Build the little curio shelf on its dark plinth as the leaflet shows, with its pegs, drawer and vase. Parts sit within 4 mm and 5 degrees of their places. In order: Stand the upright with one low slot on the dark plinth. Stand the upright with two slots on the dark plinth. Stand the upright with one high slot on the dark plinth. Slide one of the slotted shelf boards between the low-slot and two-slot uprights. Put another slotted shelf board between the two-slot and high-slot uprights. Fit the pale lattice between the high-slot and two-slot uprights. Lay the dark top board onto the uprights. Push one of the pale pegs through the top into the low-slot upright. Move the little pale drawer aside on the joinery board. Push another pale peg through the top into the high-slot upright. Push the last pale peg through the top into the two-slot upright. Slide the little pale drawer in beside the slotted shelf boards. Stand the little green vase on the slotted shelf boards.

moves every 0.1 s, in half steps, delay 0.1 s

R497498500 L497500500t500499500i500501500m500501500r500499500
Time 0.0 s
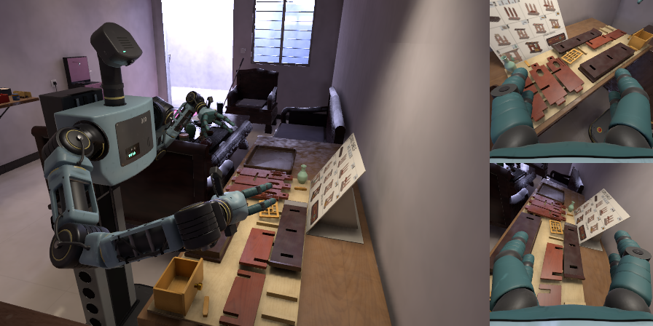C523 R505586409537526589589462474112t519434631i519566631m481566631r481434631e418602382 L478590566556543429422500438112t519566631i519434631m481434631r481566631e399622585

L510506498t500488500i500512500m500512500r500488500
L529516493i500512500m500512500r500488500
L560532484t500489500i500511500m500511500r500489500
L589550477t500489500i500511500m500511500r500489500
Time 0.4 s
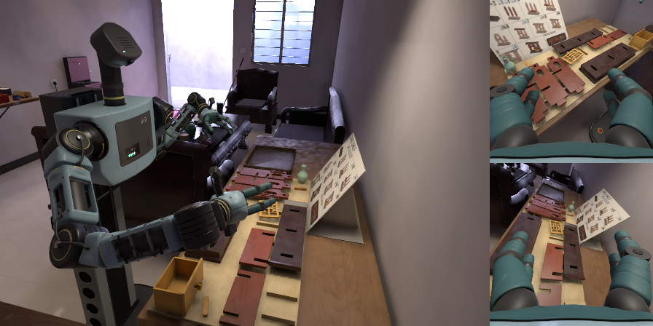C523 R505586409537526589589462474112t519434631i519566631m481566631r481434631e418602382 L481591565556543429422500438095t519555631i519444631m481444631r481556631e399622585

L611562472t500489500i500511500m500511500r500489500
L619568471t500489500i500511500m500511500r500489500
L608562472t500489500i500511500m500511500r500489500
L586550477t500489500i500511500m500511500r500489500
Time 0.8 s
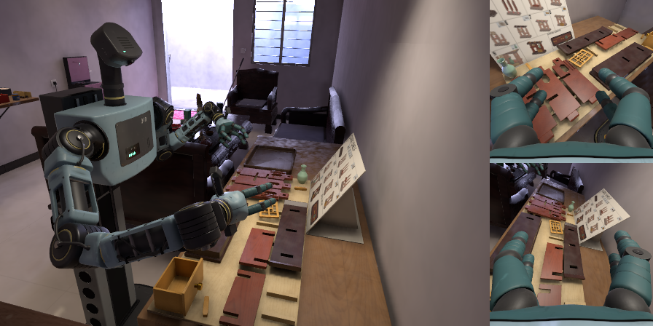C523 R505586409537526589589462474112t519434631i519566631m481566631r481434631e418602382 L500602561556542428421499438070t519542631i519456631m481456631r481544631e407623588

L554532485t500496500i500510500m500510500r500490500
L526516493t500496500i500504500m500504500r500496500
hold
Lt500493499i500508499m500508499r500492499
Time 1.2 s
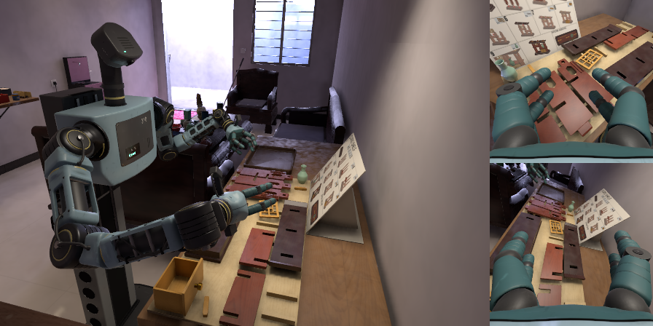C523 R505586409537526589589462474112t519434631i519566631m481566631r481434631e418602382 L509607558556543429422499438053t519535631i519465632m481465632r481535632e413623589

L498498499t500499499i500502499m500502499r500498499
Lt500501500i500501500m500501500r500499500
Li500498500m500498500r500502500
R499492502e502492501 L497492500e502492501
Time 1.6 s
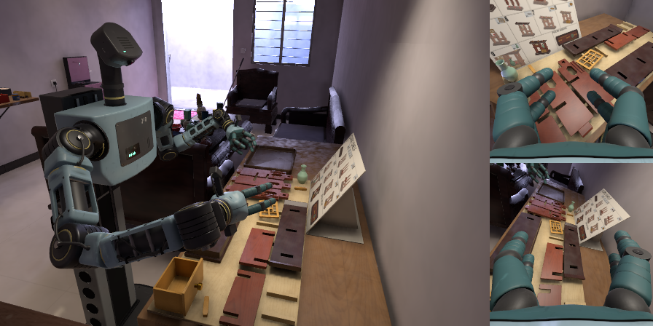C523 R505586409537526589589462474112t519434631i519566631m481566631r481434631e418602382 L509607558556543429422500438049t519533631i519468631m481468631r481532631e413623589

R499478502e502480501 L497478500e500478500
R497462500e502462501 L497462500e500462500
R497448500e502450501 L497448500e502450501
R497436500e503442500 L497436500e506444505
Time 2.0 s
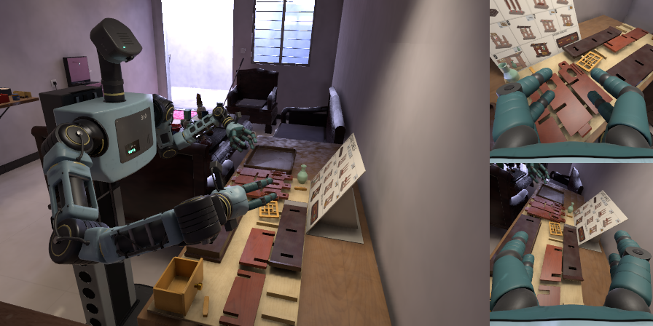C523 R506582409537526589589462474112t519434631i519566631m481566631r481434631e418599382 L509603558556543429422500438050t519533631i519467631m481467631r481533631e413620589

R497434500e504442498 L499434502e506444505
R497440500e503444500 L499440502e505446504
R497444500e502446501 L499446502e502446501
R497446500e502446501 L497448500e500446500
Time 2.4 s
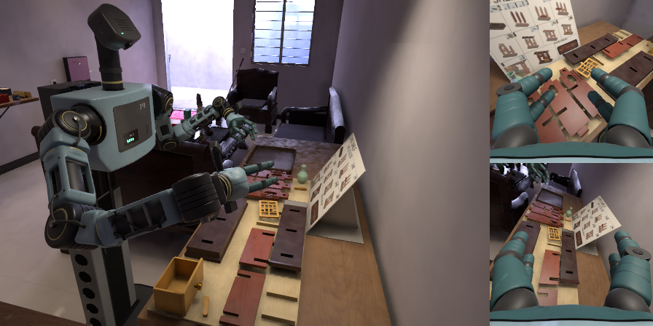C523 R505571409537526589589462474112t519434631i519566631m481566631r481434631e419590382 L509592558556543429422500438050t519533631i519467631m481467631r481533631e414610590

R497448500e502446501 L497448500e500446500
R497446500e502446501 L497446500e502446501
R497446500e502446501 L498444499e502446501
R499446502e502446501 L498446499e502446501
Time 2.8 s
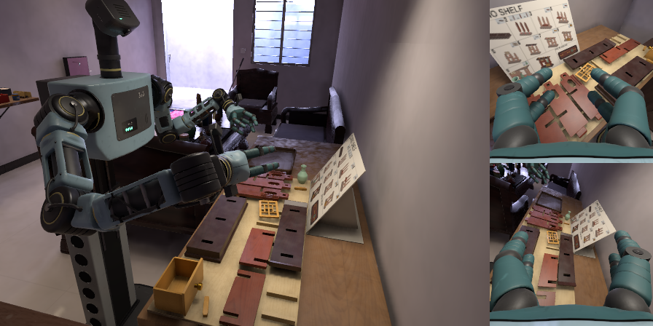C523 R505562409537526589589462474112t519434631i519566631m481566631r481434631e419580382 L509583558556543429422500438050t519533631i519467631m481467631r481533631e413601590

R499446502e502446501 L497446500e503448500
R497448500e502448501 L497448500e501448498
R497454500e499450502 L497454500e498450496
R497468500e497460500 L497468500e495458496
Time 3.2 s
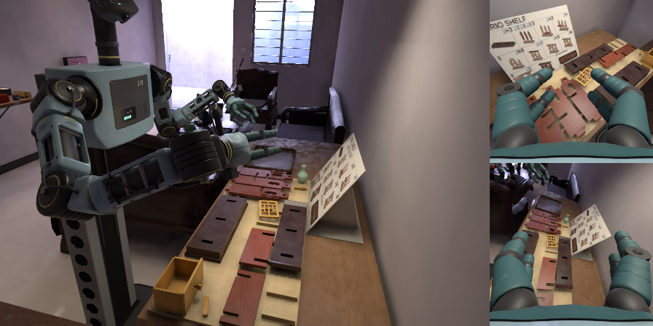C523 R505553409537526589589462474112t519434631i519566631m481566631r481434631e419571382 L509574558556543429422500438050t519533631i519467631m481467631r481533631e413592590

Le497476497
R497494500
hold
hold
R502512504493506505500t500508500i500492500m500492500r500508500 L519502495498496506500
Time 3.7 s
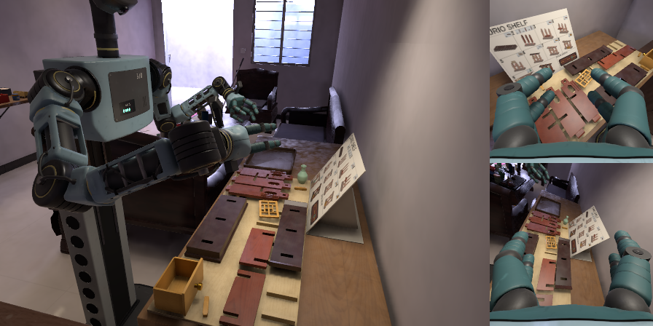C523 R505550409537526589589462474112t519434631i519566631m481566631r481434631e418566382 L509572558556543429422500438050t519533631i519467631m481467631r481533631e413587589

R508532509488512511500t500512500i500488500m500488500r500512500 L543506489497494513500
R514560517479524519500t500511500i500489500m500489500r500511500 L577516478494488523500
R522580523473532527500t500511499i500490499m500490499r500510499 L604524471493484531500
R524592525469538529500t500511500i500489500m500489500r500511500 L618540467494478536500e606468520
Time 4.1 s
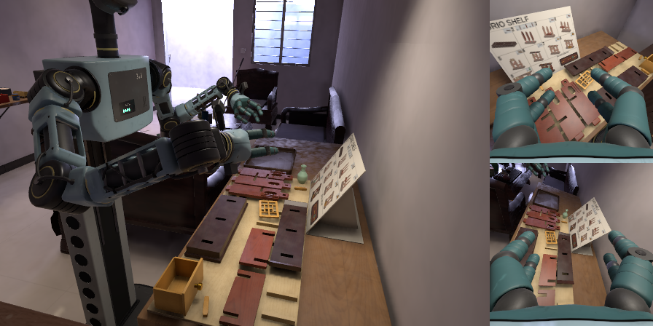C523 R507555410541534585589465470094t519445631i519556632m481556632r481444632e416567381 L516573556555545430424493435050t519533631i519467631m481467631r481533631e418585592

R522594523467540527500t500511500i500489500m500489500r500511500 L620554467498476540500e609466509
R517592524469540521500t500510500i500488500m500488500r500512500 L612570468504472542500e606468497
R512588526472540518500t500505500i500496500m500496500r500504500 L604582469511470540500e604472484
R507584529474538515500t500504500i500496500m500496500r500504500 L593596473519470537500e594480471
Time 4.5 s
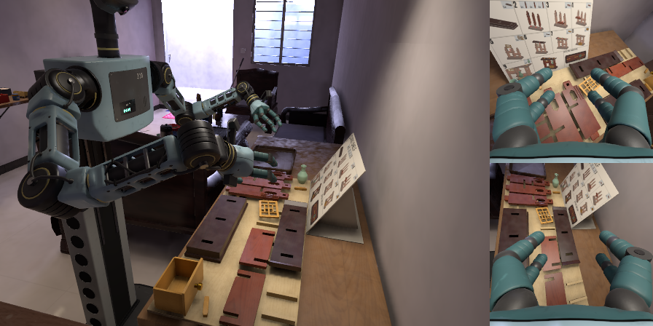C523 R512572414551556565586473456069t519458631i519544631m481544631r481456631e412568380 L536582550552556435436475427050t519533631i519467631m481467631r481533631e437580594

R504580529477536512500t500503500i500496500m500496500r500504500 L581606474526468534500e585486456
R499574533482534509500t500510499i500485499m500485499r500515499 L567618478534468528500e570496449
R494568536485532506500t500504500i500495500m500495500r500505500 L551628479539468522500e556504445
R488564540489532504500t500498500i500501500m500501500r500499500 L528634484544470513500e533516447
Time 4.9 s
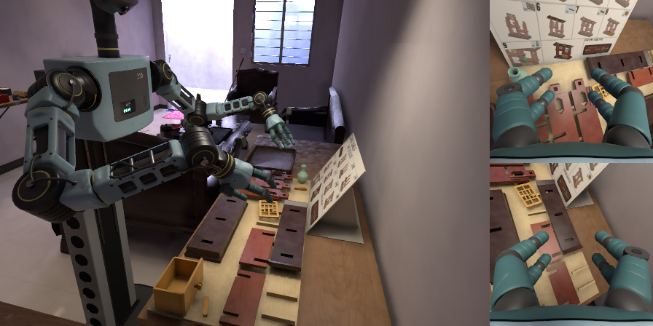C523 R514587419558568545576472442057t519464631i519537631m481537631r481463631e409571381 L551600546547574452456473414050t519533631i519467631m481467631r481533631e452577588

R485560540490532502500 L509634489543472507500
R481556542494532501500 L496614492537478502500
R478550542498530499500 L494588495528484500500
R474544541501530496500 L494552498517490498500
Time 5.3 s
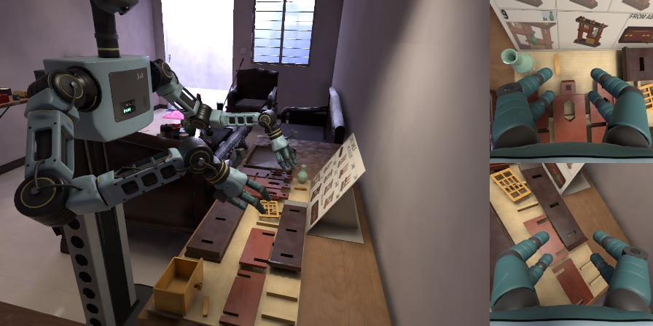C523 R512598425564571529565470430058t519463631i519537631m481537631r481463631e406576384 L555623545548586479472493404050t519533631i519467631m481467631r481533631e456580580

R471540538504532495500
R466536535506534492500
R460534532509534492500
R456530528510534490500
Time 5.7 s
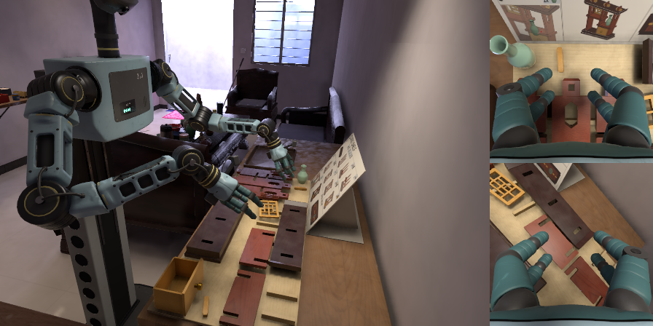C523 R508605431570569517550470418059t519462631i519538631m481538631r481462631e401582389 L555630544549586488476500403050t519533631i519467631m481467631r481533631e456581578

R450528523513536490500 L497498500
R444526518515538489500
R438526516515538489500
R429528514515536489500
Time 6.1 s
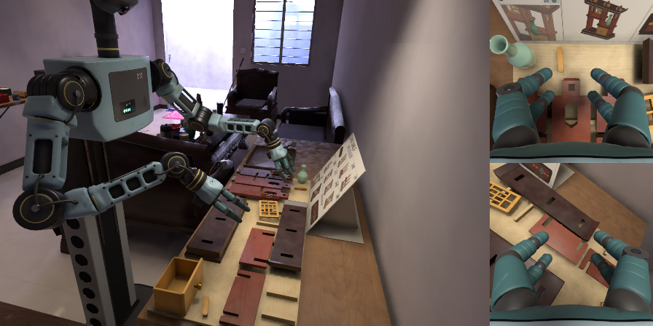C523 R500611436576564507529475408059t519462631i519538631m481538631r481462631e391589397 L555630544549586488476500403050t519533631i519467631m481467631r481533631e456581578

R423530512515536491500e410514553
R416532514515534491500e404506553
R410532514514532493500e402498556
R408532517514530493500e398488558
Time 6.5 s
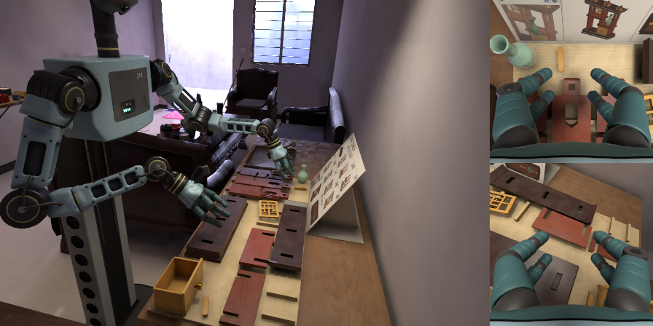C523 R487616438580560496508482402059t519462631i519538631m481538631r481462631e375592406 L555630545549586488476500403050t519533631i519467631m481467631r481533631e456581578

R404532519514528496500e399478559
R401530522514526496500e400468558
R400526527514524496500e405460559
R402522528511522496500e410452556
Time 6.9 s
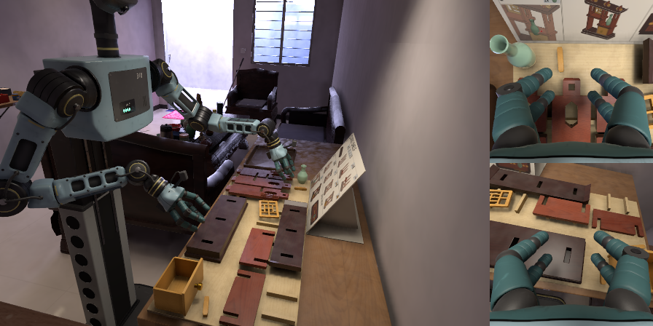C523 R471621441581558487491491401059t519462631i519538631m481538631r481462631e357589415 L555630545549586488476500403050t519533631i519467631m481467631r481533631e456581578

R406520529511520496500e421448552
R423514525510516498500
R442510520507512498500
R465506510
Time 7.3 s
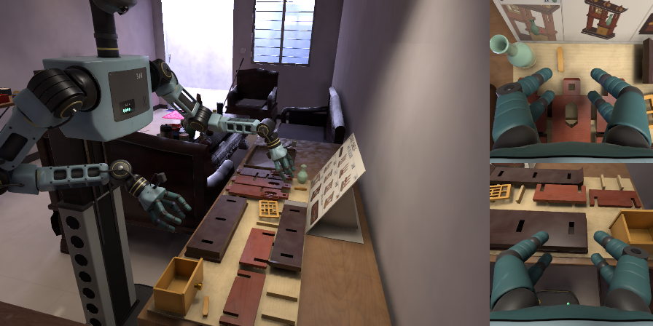C523 R455625445580557481479498402059t519462631i519538631m481538631r481462631e343580424 L555630545549586488476500403050t519533631i519467631m481467631r481533631e456581578

hold
hold
R498500499
hold
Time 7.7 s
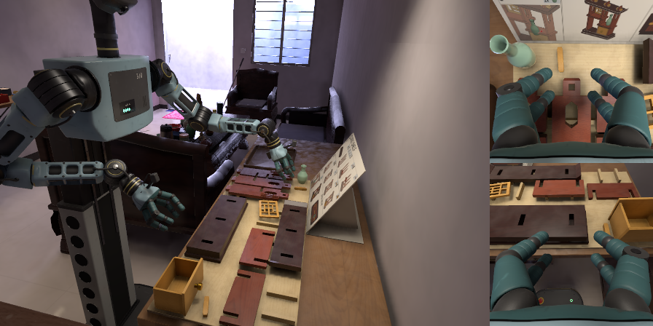C523 R451625447580557480476500403059t519462631i519538631m481538631r481462631e340578426 L555630545549586488476500403050t519533631i519467631m481467631r481533631e456581578

hold
hold
hold
R496498499 L496498499
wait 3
L501510498
L505522497
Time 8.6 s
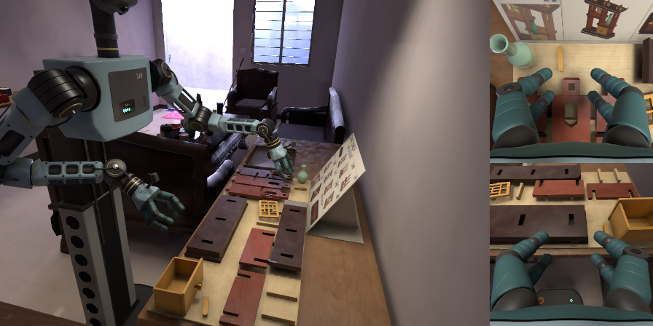C523 R451625447580557480476500403059t519462631i519538631m481538631r481462631e339577426 L554630545549586488476500403050t519533631i519467631m481467631r481533631e456581578

L507538495
L509546495
L509544495
L508536496
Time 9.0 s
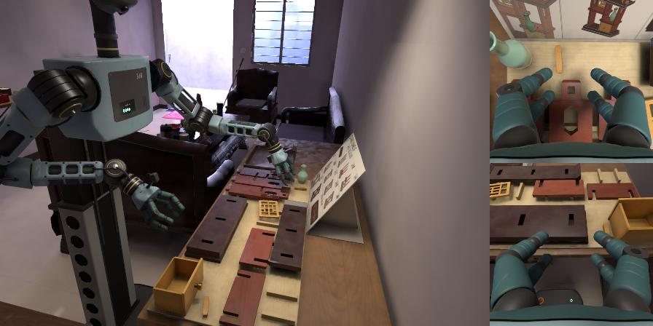C523 R451625447580557480476500403059t519462631i519538631m481538631r481462631e339577426 L556636544549587488476500403050t519533631i519467631m481467631r481533631e457582575

L505528497
L504520498
L501510498
hold
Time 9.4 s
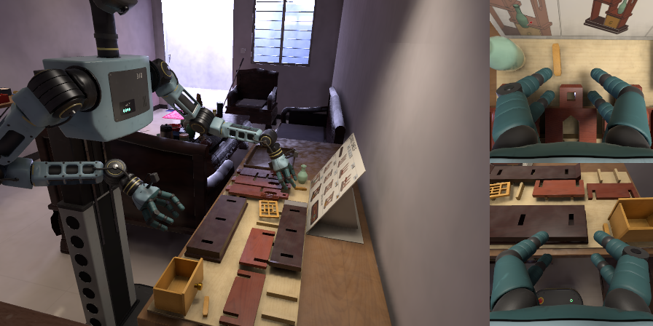C523 R451625447580557480476500403059t519462631i519538631m481538631r481462631e339577426 L557641544549586488476500403050t519533631i519467631m481467631r481533631e458582572

L498500499
hold
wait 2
Lm500511501r500489501
Lm500516498r500484498
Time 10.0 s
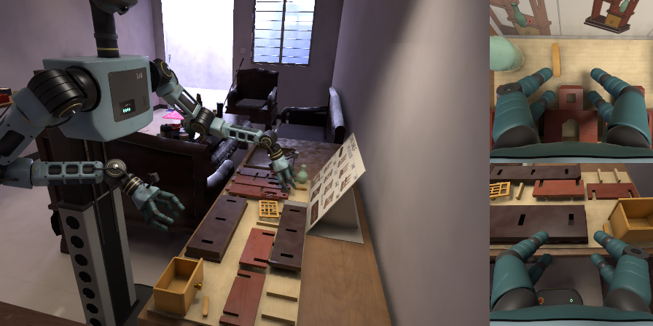C523 R451625447580557480476500403059t519462631i519538631m481538631r481462631e339577426 L558642543549586488476500403050t519533631i519467631m481467631r481533631e459582572

Lm500516497r500484497
Lm500516496r500484496
Lm500516495r500484495
Lm500516495r500484495
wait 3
L497486500502500501500
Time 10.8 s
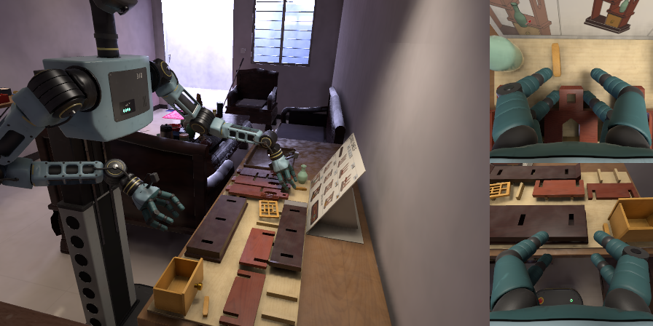C523 R451625447580557480476500403059t519462631i519538631m481538631r481462631e339577426 L558642544549586488476500403050t519533631i519467631m481476631r481523631e458582572

L496472499502500504500
L494452501502500507500e506492505
L492436501502500510500e509490508
R497500497 L490424502503500513500e512484510
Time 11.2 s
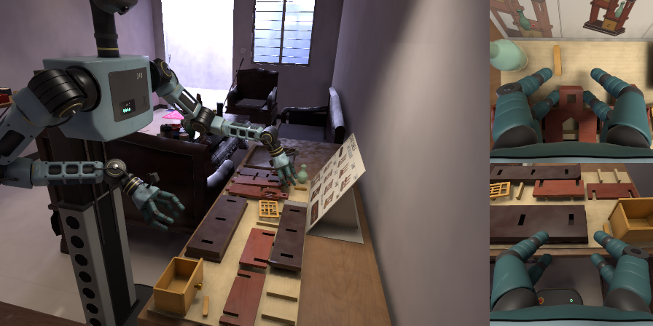C523 R451625447580557480476500403059t519462631i519538631m481538631r481462631e339577426 L557637544547588488476500403050t519533631i519467631m481476631r481523631e459582573

L487416503503500513500e515480513
L478404505503500515500e516476518
L468392507504500517500e516472521
L456382510506502521500e517470524
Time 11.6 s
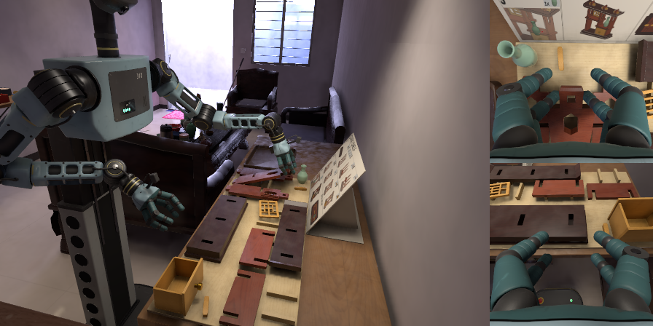C523 R451625447580557480476500403059t519462631i519538631m481538631r481462631e339577426 L555623544540591490476500403050t519533631i519467631m481476631r481523631e461579575

L447378511506502521500e518468522
L436382515505500522500e514466527
L428388518505500522500e511454543
L415398521507500524500e506440559
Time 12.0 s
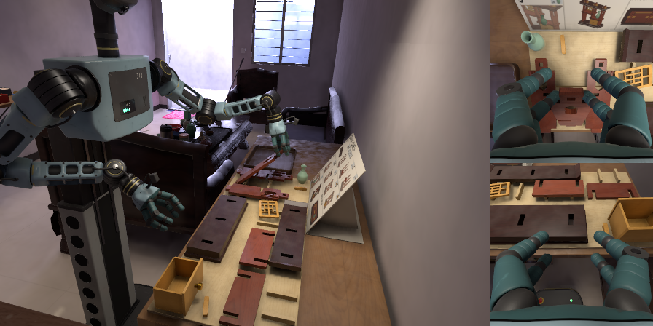C523 R451625447580557480476500403059t519462631i519538631m481538631r481462631e339577426 L545603546529595493476500403050t519533631i519467631m481476631r481523631e463574580

L407406525507500524500e498428571
L399418525505500525500e489420576
L393426526505500525500e480414577
L390434526505500525500e473410574
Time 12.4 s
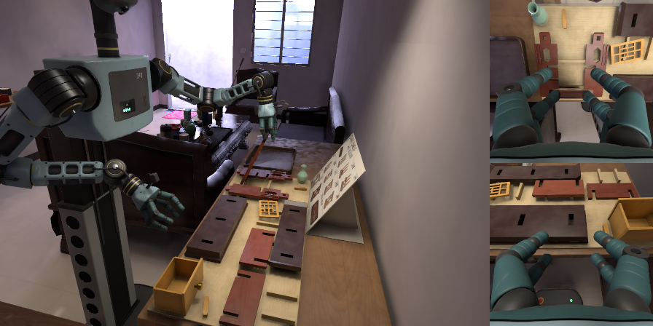C523 R451625447580557480476500403059t519462631i519538631m481538631r481462631e339577426 L530588551517598496476500403050t519533631i519467631m481476631r481523631e462563591

L392438525505500525500e469410565
L399444513505494525500e476420548
L409452495502488525500e487440528
L427464453501472527500e521468494
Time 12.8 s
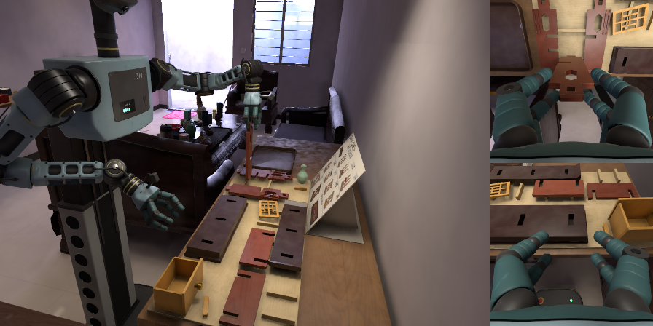C523 R451625447580557480476500403059t519462631i519538631m481538631r481462631e339577426 L512578554504600499477501403050t519533631i519467631m481476631r481523631e457548603

L445478413500456528500e552488462
L461486380500446531500e574496439
R500500497 L468490365500440531500e578492427
L469492361497438532500e570480431
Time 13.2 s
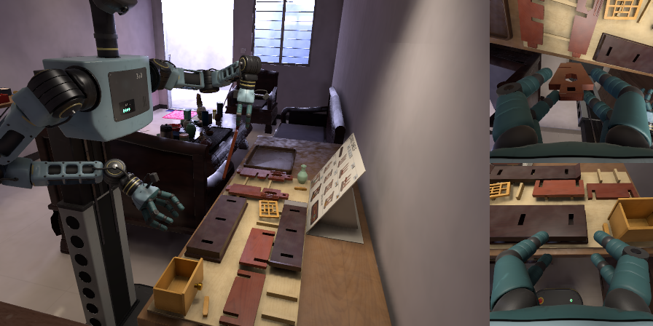C523 R451625447580557480476500403059t519462631i519538631m481538631r481462631e339577426 L503574540489599498502499400050t519533631i519467631m481476631r481523631e463544599

L466494358494436529500e560474433
L464496361490436528500e547476443
L462498360488436527500
L462500360484436526500
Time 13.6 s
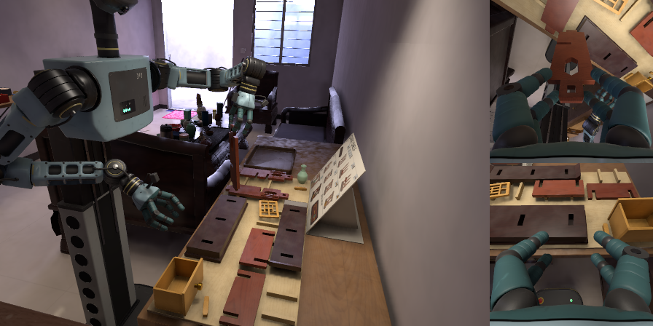C523 R451625447580557480476500403059t519462631i519538631m481538631r481462631e339577426 L498574516474596489538499407050t519533631i519467631m481476631r481523631e474541588

L462502360484436526500
L461504359480436525500
L459504360478436523500
L458504359476436519500
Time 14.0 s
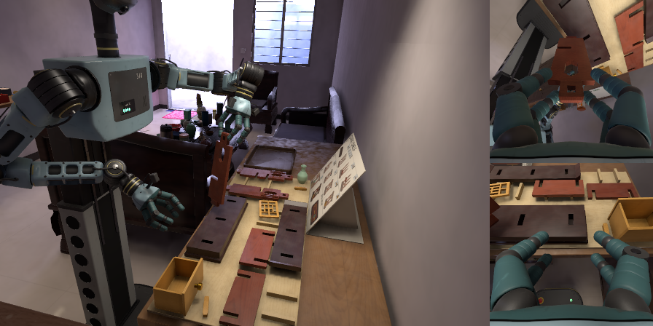C523 R451625446580557480476500403059t519462631i519538631m481538631r481462631e339577426 L491574492469590470569499428050t519533631i519467631m481476631r481523631e480543578

L457504361475438518500
L459506368474442515500
L461506377476450514500
L467506392477462509500
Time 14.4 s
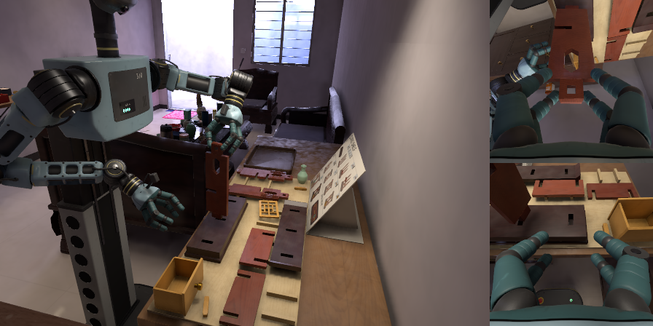C523 R451625446580557480476500403059t519462631i519538631m481538631r481462631e339577426 L485576468475582448590500456050t519533631i519467631m481476631r481523631e482548570

L473506407479474506500
L478506420482482506500
L480506427483484504500
L484506440486488504500
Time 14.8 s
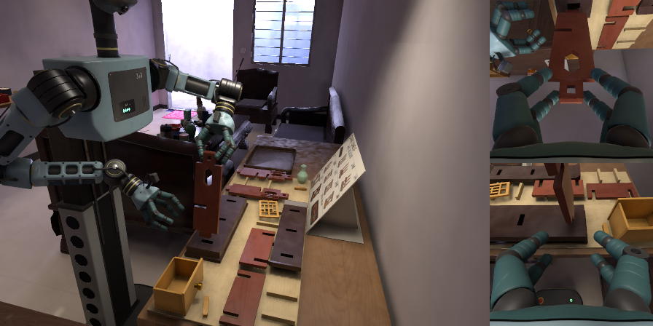C523 R451625446580557480476500403059t519462631i519538631m481538631r481462631e339577426 L481577452480575437595500470050t519533631i519467631m481476631r481523631e483552562

L486504455490492502500
L490502474493494502500
hold
L497498497
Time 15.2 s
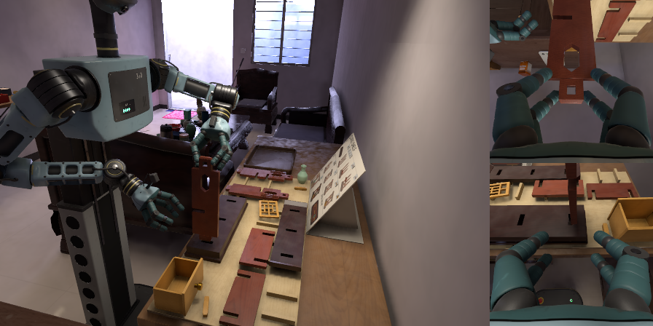C523 R451625446580557480476500403059t519462631i519538631m481538631r481462631e339577426 L479578444482571432597500475050t519533631i519467631m481476631r481523631e483554556

L497498500498500499500
hold
hold
R510498490
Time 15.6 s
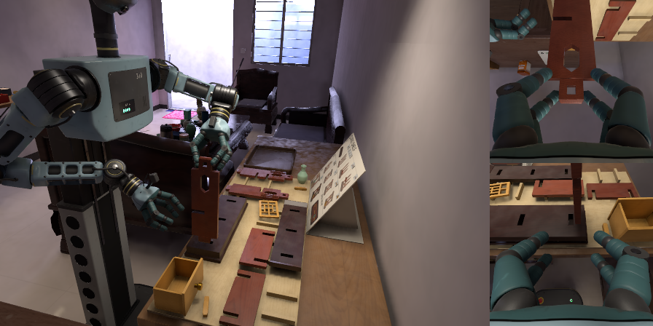C523 R451625446580557480476500403059t519462631i519538631m481538631r481462631e339577426 L479578444483571432597500475050t519533631i519467631m481476631r481523631e483554556

R522498479
R537498468 L499498502
R548498464
R554498469e545536480
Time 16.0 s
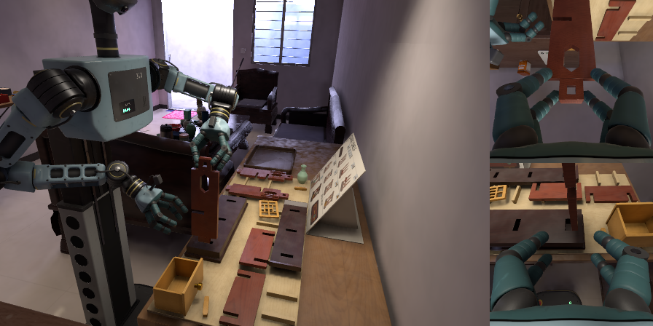C523 R455625443580557480476500403059t519462631i519538631m481538631r481462631e342579425 L479578444483571432597500475050t519533631i519467631m481476631r481523631e483554556

R555498478e547538484
R547498487e543532489
R538498492
R522498495
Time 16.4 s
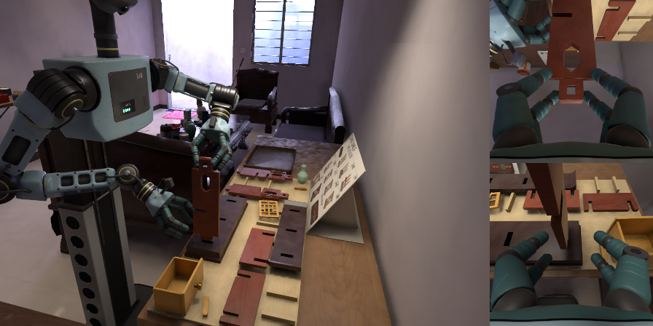C523 R465625439580557480476500403059t519462631i519538631m481538631r481462631e349585422 L479578444483571432597500475050t519533631i519467631m481476631r481523631e483554556

hold
hold
hold
R499498502
